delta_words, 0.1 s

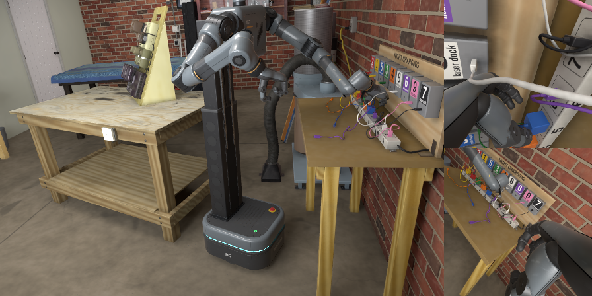R 169 298 1108, 11 99 13, 97 -14 22, 20, tips 17 21 108, 26 71 109, 6 44 74, -13 40 66. L 726 476 1555, 12 71 69, -99 1 16, 47, tips 16 -15 123, 26 -78 124, 6 -79 124, -13 -40 67. Base. Camera 1438, -3 39 92, 100 8 0

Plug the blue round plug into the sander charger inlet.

R right 0t500500500i500500500m500500500r500500500 L left 4 up 3 open 1t499500500i500500500m500500500r500500499
